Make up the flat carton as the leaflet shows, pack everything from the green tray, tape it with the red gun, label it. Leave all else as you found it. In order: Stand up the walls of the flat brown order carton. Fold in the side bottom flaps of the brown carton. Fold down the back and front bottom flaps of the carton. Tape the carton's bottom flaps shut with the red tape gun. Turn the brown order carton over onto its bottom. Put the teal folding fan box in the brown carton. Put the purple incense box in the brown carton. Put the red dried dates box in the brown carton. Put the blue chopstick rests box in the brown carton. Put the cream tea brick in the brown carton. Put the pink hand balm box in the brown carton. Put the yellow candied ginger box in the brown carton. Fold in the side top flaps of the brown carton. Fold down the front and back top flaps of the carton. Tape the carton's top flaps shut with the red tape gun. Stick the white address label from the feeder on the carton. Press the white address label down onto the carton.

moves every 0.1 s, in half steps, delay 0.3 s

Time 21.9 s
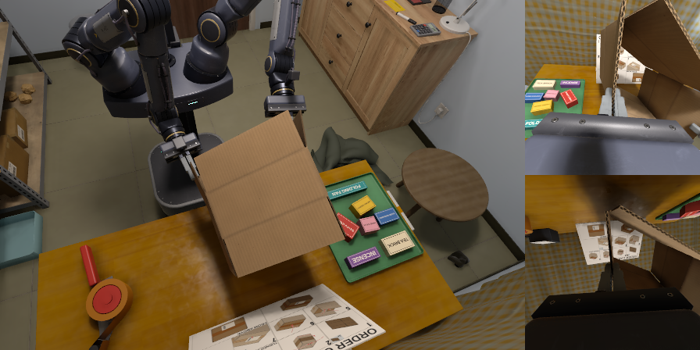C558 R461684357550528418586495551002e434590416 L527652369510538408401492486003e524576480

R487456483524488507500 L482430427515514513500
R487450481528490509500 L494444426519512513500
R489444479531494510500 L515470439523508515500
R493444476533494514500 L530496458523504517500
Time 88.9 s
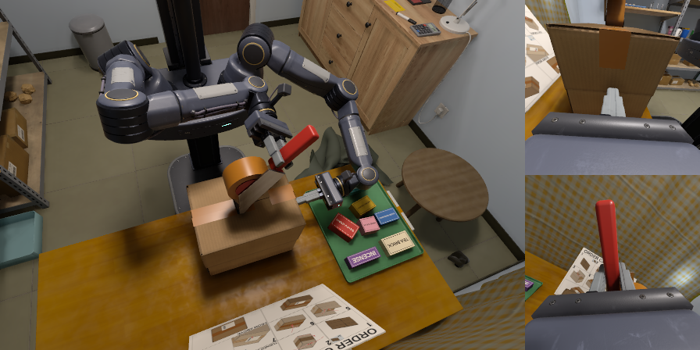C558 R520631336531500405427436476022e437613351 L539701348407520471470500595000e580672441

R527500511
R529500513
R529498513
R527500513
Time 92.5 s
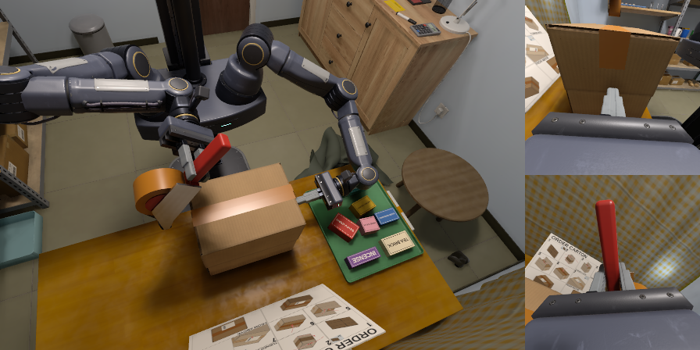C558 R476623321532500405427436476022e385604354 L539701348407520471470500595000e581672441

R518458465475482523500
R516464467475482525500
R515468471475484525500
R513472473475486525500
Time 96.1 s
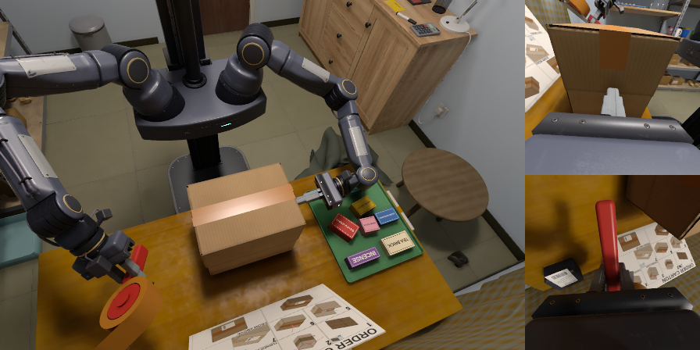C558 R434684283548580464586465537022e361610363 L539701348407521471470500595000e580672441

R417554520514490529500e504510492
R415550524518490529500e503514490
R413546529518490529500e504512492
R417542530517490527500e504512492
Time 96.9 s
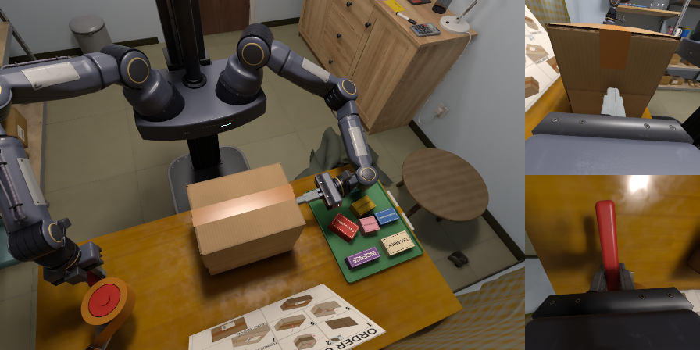C558 R397710293508599494588496548022e363615360 L539701348407521471470500595000e580672441

R498572504e505550482
R502538500e502528492
R500514500e500510498
hold
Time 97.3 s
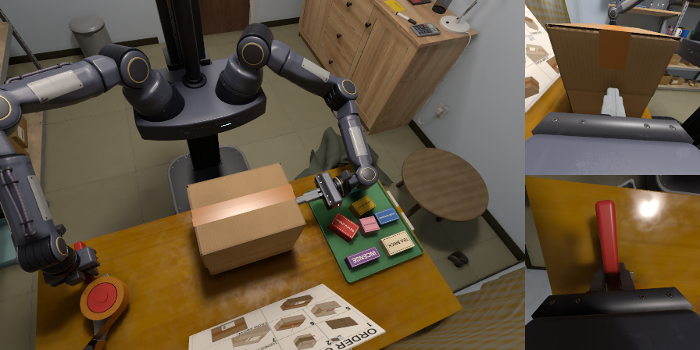C558 R389727296499600501587501550022e364626356 L539701348407521471470500595000e581672441

hold
hold
R502498502500500498540
R502498502500500498540
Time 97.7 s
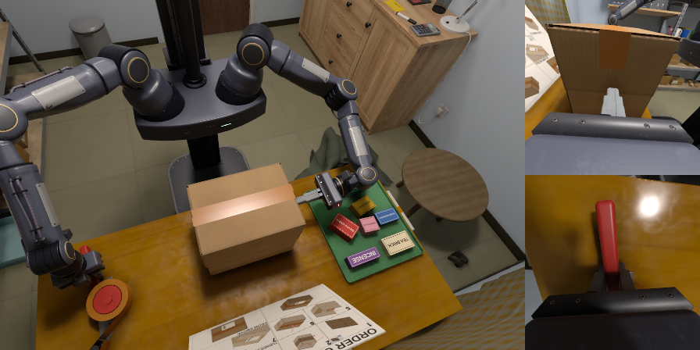C558 R389731296499600500586501550022e364627355 L539701348407521471470500595000e581672441

R500498502500500498540
R500498502500500498540
R500500502500500500540
R500500502500500500540
R500500502500500500540
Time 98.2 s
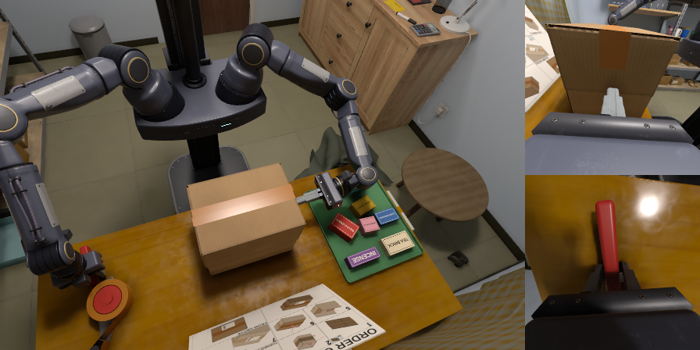C558 R389731296500600500586500550049e364627355 L539701348407521471470500595000e581672441

R498498502500500500529
hold
hold
hold
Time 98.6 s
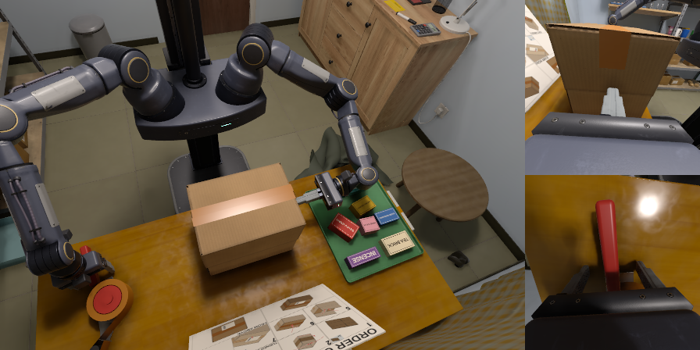C558 R389731296500600500586500550100e364627355 L539701348407521471470500595000e580672441

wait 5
R500490502
R500450502
R504412504500500498500
R518404509502492492500
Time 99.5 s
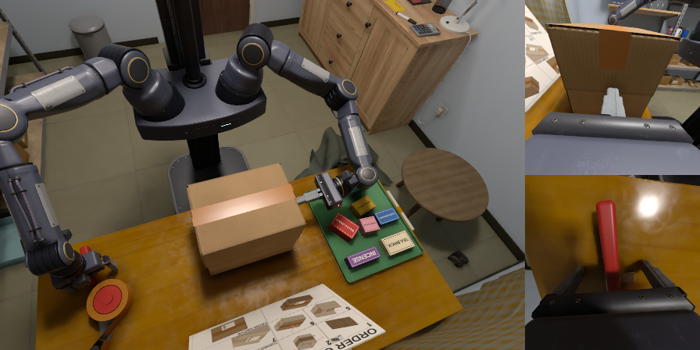C558 R389730296500600500586500550108e364627355 L539701348407521471470500595000e581672441

R533424518507482486500
R543454524509476480500
R551474527509474476500e482514507
R553482527509474474500
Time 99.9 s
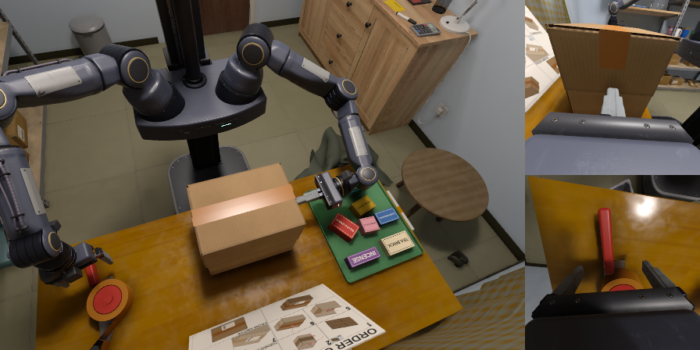C558 R393713298506600503583494556108e363616360 L539701348407520471470500595000e581672441

R553484527507472474500
R553482527505472472500
R553482527505474472500
R551482525503476472500
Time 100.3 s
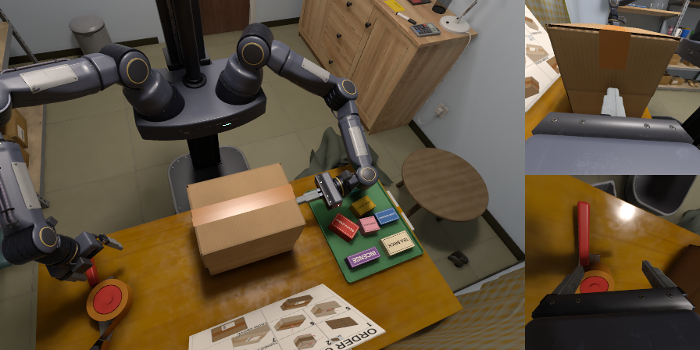C558 R404708303523597511567476570108e359619361 L539701348407521471470500595000e580672441

R551482523500476470500
R549482523498476470500
R549484523498476468500e488538501
R547484520496480468500e488540501
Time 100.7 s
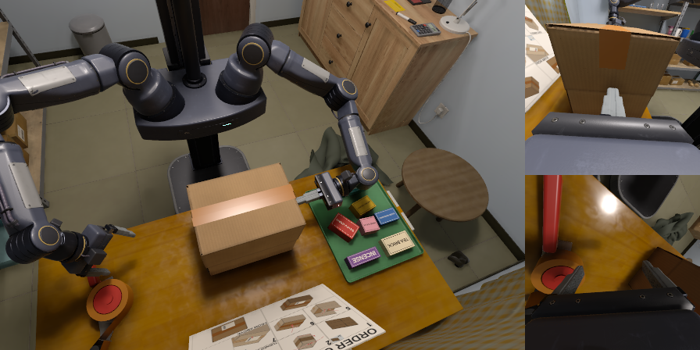C558 R416704309540589519545462581108e357623362 L539701348407521471470500595000e580672441

R545486518494480468500e490540501
R545488518492480468500e492546498
R545492518492482468500
R541492516492484468500
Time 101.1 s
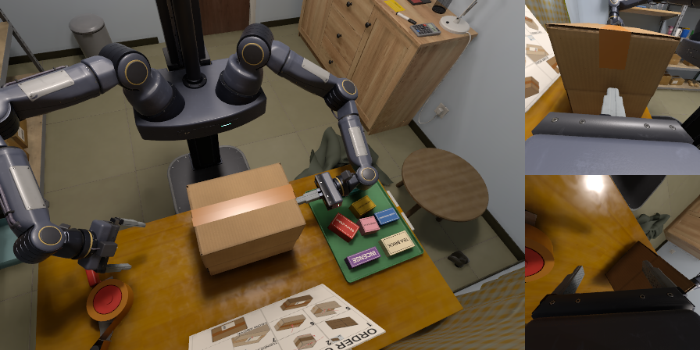C558 R425701312555580524524457587108e355629362 L539701348407521471470500595000e581672441

R541492516490484466500
R537494512488486467500
R537496512486488467500
R535498510486490467500
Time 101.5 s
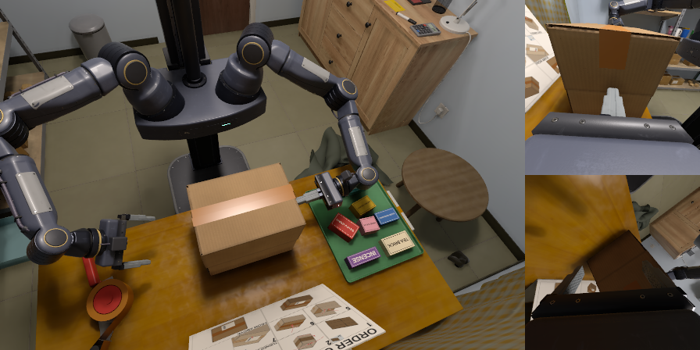C558 R435700316569566529501459591108e353639362 L539701348407521471470500595000e580672441

R532498508486490467500
R530500506484490467500
R526500505484492465500
R524502505484496465500
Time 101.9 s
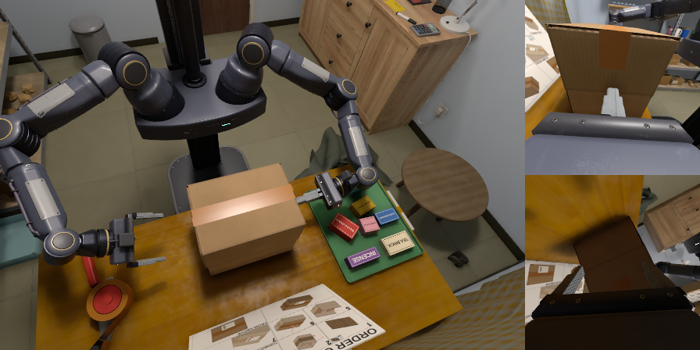C558 R444699318583548530481473594108e352654364 L539701348407521471470500595000e580672441

R526502505482498469500
R540504508485498473500e520562507
R553508513489498481500
R543508512493498488500
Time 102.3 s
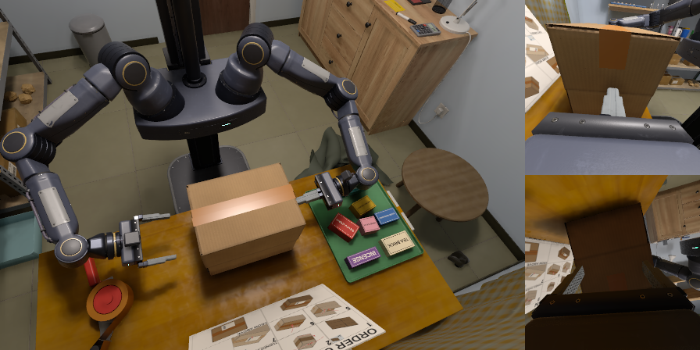C558 R449699319590531529473489596108e354664365 L539701348407521471470500595000e580672441

R518502507498500494500
R506500504
hold
hold
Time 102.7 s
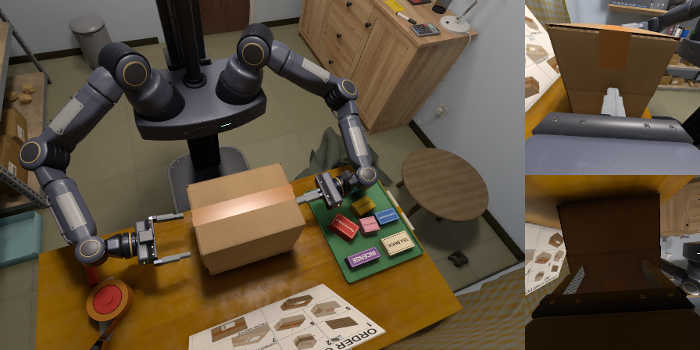C558 R458701320594521529471500596108e358675366 L539701348407521471470500595000e580672441

hold
R506500506 L492498498
R516498509 L482498493
R520498509 L478500491
R520500509 L480500493
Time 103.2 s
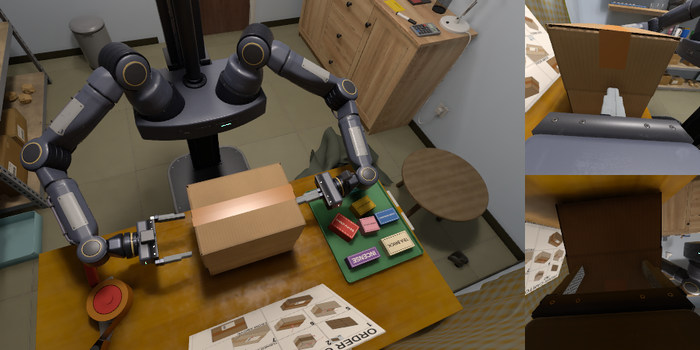C558 R459701320594521528471500596108e358675366 L539701348407521471470500595000e580672441

R520500509 L480498493500502500500
R518498509 L482498493
R512498507 L488498495
hold
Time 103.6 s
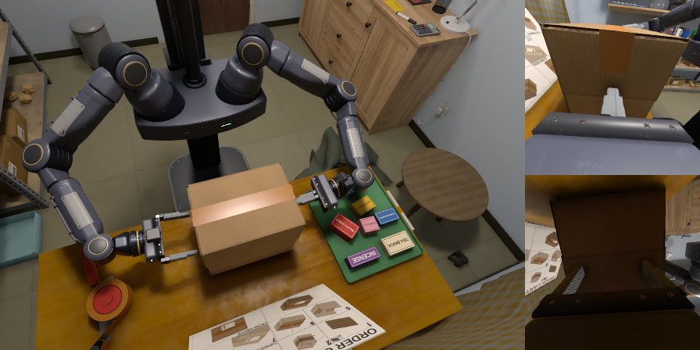C558 R463701322594521529471500596108e359675366 L535701346407521471470500596000e580673440

hold
R508478504514500503500 L490478501514500507500
R510458503530500506500 L492458500529500515500
R510450503536500506500 L492450500533500516500e503480490
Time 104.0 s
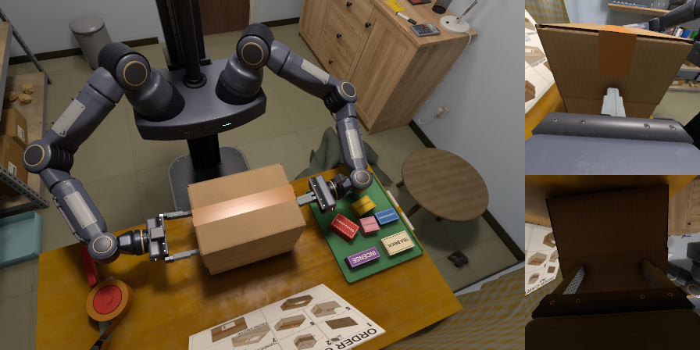C558 R464701323594521529471499596108e360675365 L534701345406521471471500596000e580673438

R510454505536502506500 L492454500533500516500
R510462505536502506500 L492462502533500518500
R508472504536502508500 L490472501535500518500
R508480504536502508500e509492489 L490478501535498516500
